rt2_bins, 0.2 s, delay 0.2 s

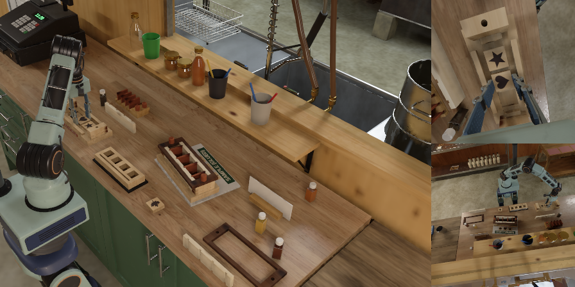R 401 453 961, 0 -1 -100, -100 1 0, 48. Base. Camera -349 -1091 2103, 57 55 -61, 72 -69 4

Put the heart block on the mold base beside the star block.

0 128 128 128 128 128 128 139 128 128 128
